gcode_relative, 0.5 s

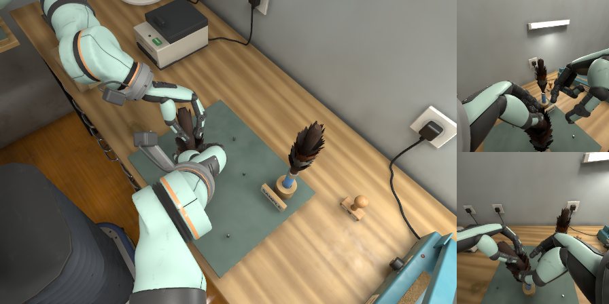R 451 -157 307, -4 72 -69, 97 -14 -20, 19, tips 13 18 105, 13 61 105, 5 37 62. L 474 -119 290, -4 -60 -80, -100 9 -2, 8, tips 13 -29 104, 18 -49 105, 3 -50 105. Base. Camera 336 -392 764, 32 38 -87, 82 -57 5

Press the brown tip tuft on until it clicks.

T1 G91 G1 X0.0 Y0.0 Z0.0 A0.0 B0.0 C0.0 S18.2
T2 G91 G1 X0.6 Y8.7 Z18.7 A-5.3 B0.8 C-1.6 S43.6
T2 M100 (thumb) 0.1 17.7 0.1
T2 M100 (index) 0.2 -18.3 -0.2
T2 M100 (middle) 0.0 -17.7 0.0
